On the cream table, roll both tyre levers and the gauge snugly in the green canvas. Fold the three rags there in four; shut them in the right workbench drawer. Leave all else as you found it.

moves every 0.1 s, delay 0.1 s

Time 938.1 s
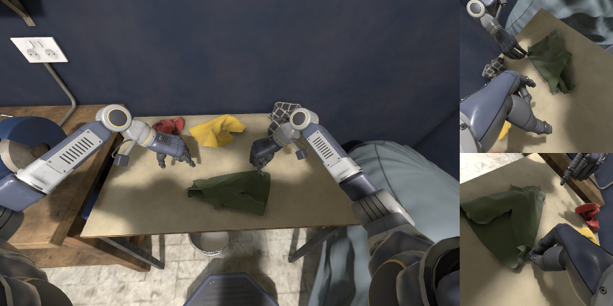C550 R526646354501600500400501495000t513544624i521550626m505550625r487547621l472549609e585609292 L453629345499600509400500495069t515509624i516396624m506455581r490461577l478462577e383586280 E497550

Lm500501495r500500495l500499491
Lr500500498l501499495
L501500499t500499500i500504501l501500497
L508501493499502500500t500490501i500516502e501498503
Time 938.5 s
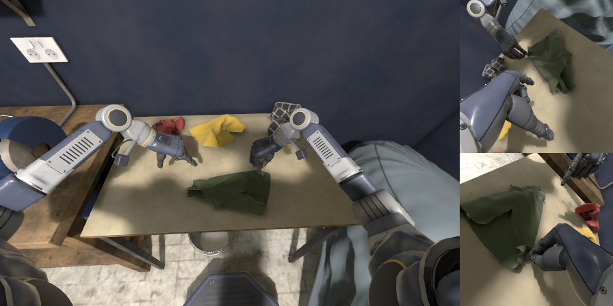C550 R526646354501600500400501495000t513544624i521550626m505550625r487547621l472549609e585609292 L453629345499600509400500495072t515512623i515395624m506456574r490460567l479461560e383586280 E497550

L519503484498504500500t500487502i500518502e503500505
L526503479497505500500t500485501i500514501e505501507
L528503478497506500500t500487500i500512500e506502508
L527504478497506500500t500490500i500511500e507504508
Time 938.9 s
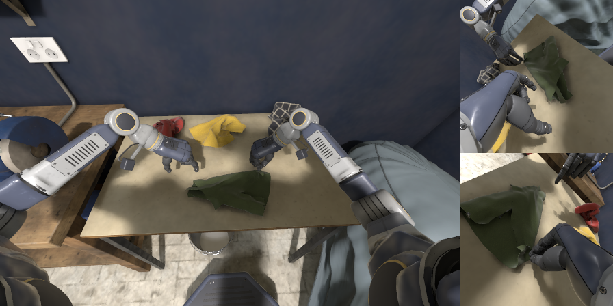C550 R526645354501600500400501495000t513544624i521550626m505550625r487547621l472549609e585609292 L461630338500600505400500501048t515498625i515413626m506456574r490460566l479461560e385586282 E497550

L527504478497506500500t500489500i500511500e508504509
L527504478498506500500t500489500i500512500e508502510
L527504478498506500500t500490500i500505500e509502511
L526509479498506499500t500491500i500505500e511506510
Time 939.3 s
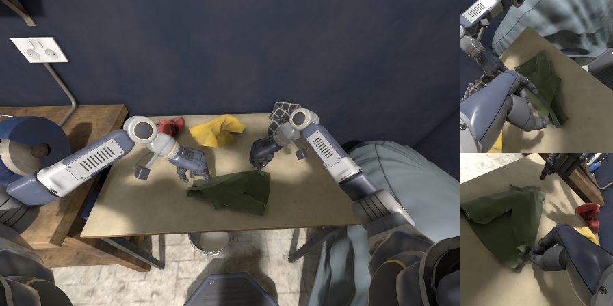C550 R526646354501600500400501495000t513544624i521550626m505550625r487547621l472549609e585609292 L473632328500600502401500510027t515484625i515427626m506457574r490460566l479461560e388587286 E497550

L524517480499507499500t500500499i500505499
L523521481500508500500t500501500i499502500
L522522481500508500500t500499500i500502500
L515515486500505500500t501489499i501508498m500500499r500500498l500500499
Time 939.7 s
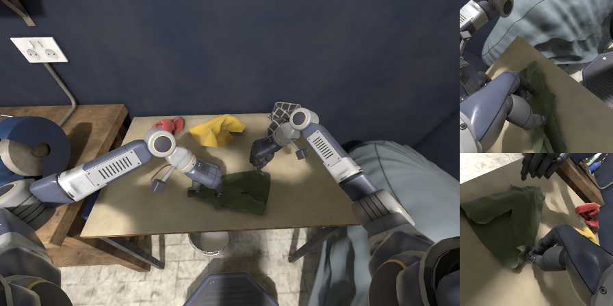C550 R526645354501600500400501495000t513544624i521550626m505550625r487547621l472549609e585609292 L483640320500600500402500521023t515481624i515431625m506457574r490460566l479461560e393592289 E497550

L506506494t500495500i500501500m500500501r499500500l500499500
Li499498500m500500501l500499500
Lm500500501r500500501l500500501
hold
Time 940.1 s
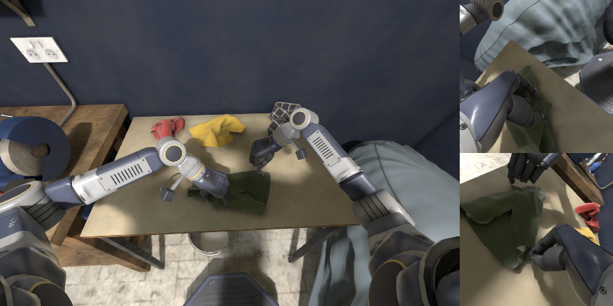C550 R526645354501600500400501495000t513544624i521550626m505550625r487547621l472549609e585609292 L486643318500600500403500524016t515475624i515432625m506457575r490460566l479460560e394593290 E497550

Ll500501500
hold
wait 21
L501504500500501499500
L501509500
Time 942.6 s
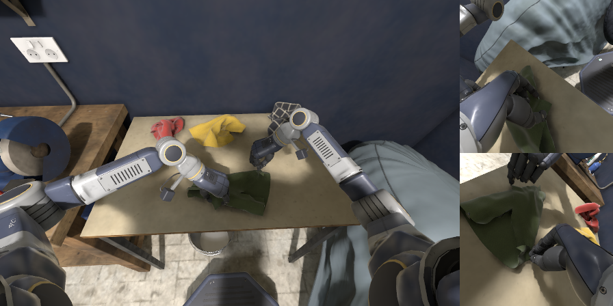C550 R526645354501600500400501495000t513544624i521550626m505550625r487547621l472549609e585609292 L486644318501600500403501524017t515476624i515431625m506457575r490460566l478461560e395594290 E497550

L501511500500500499500
L501510500500500499500
L501508500
L501506499
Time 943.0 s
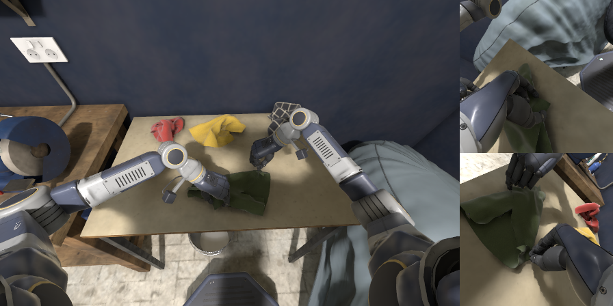C550 R526645354501600500400501495000t513544624i521550626m505550625r487547621l472549609e585609292 L487648318502600499403502525017t515476624i515431625m506457575r490460566l478461560e395596288 E497550

L500504499e500499501
L500504499
hold
L500501500
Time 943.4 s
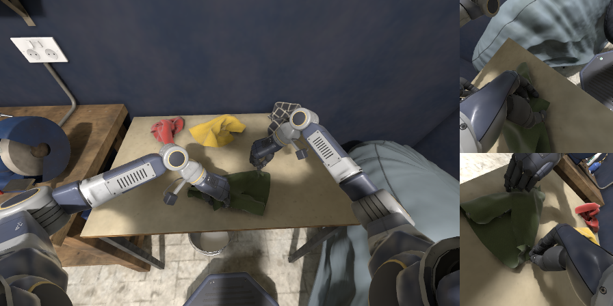C550 R526645354501600500400501495000t513544624i521550626m505550625r487547621l472549609e585609292 L487650318502600500403502525018t515476624i515430625m506457575r490460566l478461560e395596289 E497550

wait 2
Li500501500
Lt500496500i500504500
Lt500495500i500505500
Li500505500
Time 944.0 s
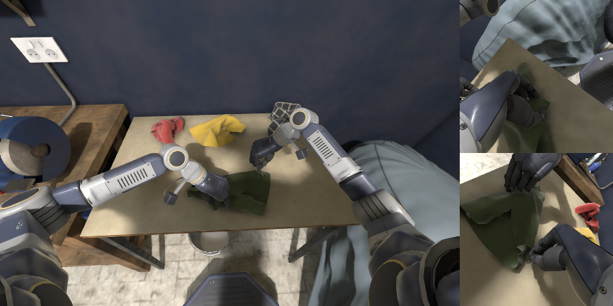C550 R526645354501600500400501495000t513544624i521550626m505550625r487547621l472549609e585609292 L487649318502600500403502525015t515475625i515433625m506457574r490460566l478461560e396596289 E497550

Lt500494500i500505500
Li500505500
Lt499494500i500505500
Lt499493499i500506500
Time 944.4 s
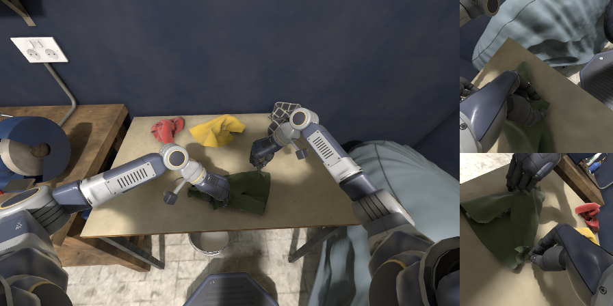C550 R526645354501600500400501495000t513544624i521550626m505550625r487547621l472549609e585609292 L487649319501600500403502525009t516472625i515439626m506457574r490460566l478461560e396596289 E497550

Lt500493499i501506500
Lt500493499i501506500
Li501506500
Rt502506498i500496498m499498499r500503500l500504500 L500501498t500495500i501506499
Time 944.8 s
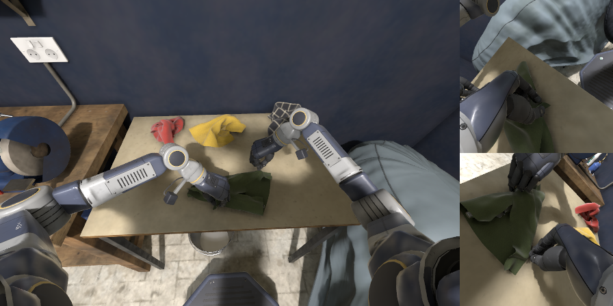C550 R526645354501600500400501495000t513544624i521550626m505550625r487547621l472549609e585609292 L487649319502600500403502525000t515465624i516445626m506457574r490460566l478461560e396596289 E497550

Rt502501499i501499499m499500500 Lt500495500i501507498
Rt501500499i501500499 Lt500495500i501507498
Rt501502499i500498499 Lt500494500i500504499
Rt501503499 Lt500493500
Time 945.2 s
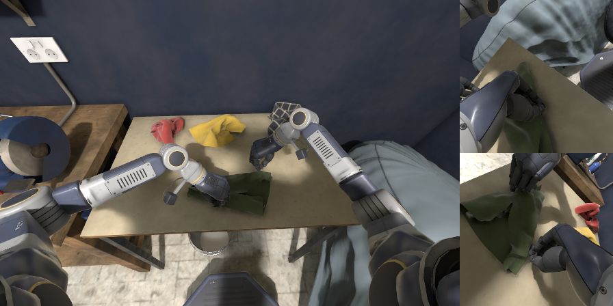C550 R526645354501600500400501495000t514542624i522552625m504550625r487550621l472552609e585609292 L487649319502600500403502525000t515463625i516448626m506457574r490460566l478461560e395596289 E497550

Rm500499500 Lt500494498
Lt501489496i502510497m500500498r500499498l501499499
Lt502483494i503516494m500500497r500500497l501500497
Lt502481493i503517493m500500497r500500497
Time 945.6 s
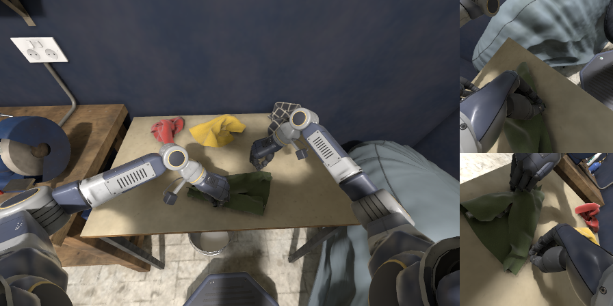C550 R526645354501600500400501495000t514543624i522552625m504550625r487550621l472553609e585609292 L487649319502600500403502525000t515462625i518449626m506457572r490460564l479461558e395596289 E497550

Rm501499499 Lm500500497r500500497l501500497
Lm500500497r500500497l501500497
L500501498m500500497r500500497
Lm500500497r500500497l500500498
